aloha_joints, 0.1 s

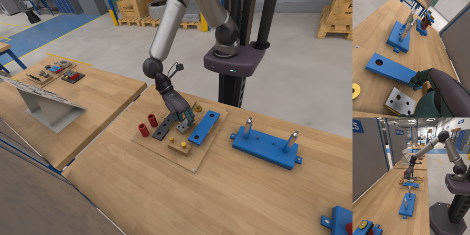R joints 19 37 13 91 38 54 -106, 557 33 60, 1 1 -100, 28 96 1, 58, tips 15 10 124, 24 83 125, 6 84 125, -10 40 66, -22 39 59. Torso joints 651. Base. Camera 905 339 575, -48 -48 -73, -56 81 -17
[0.339, 0.645, 0.230, 1.595, 0.660, 0.939, -1.858, 0.60, 0.015, 0.010, 0.124, 0.024, 0.083, 0.125, 0.006, 0.084, 0.125, -0.010, 0.040, 0.066, -0.022, 0.039, 0.059, 0.651, 0.000, 0.000, 0.000]

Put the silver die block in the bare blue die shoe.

[0.342, 0.688, 0.238, 1.603, 0.668, 0.898, -1.890, 0.61, 0.015, 0.010, 0.124, 0.024, 0.084, 0.125, 0.006, 0.084, 0.125, -0.010, 0.041, 0.066, -0.021, 0.040, 0.059, 0.651, 0.000, 0.000, 0.000]
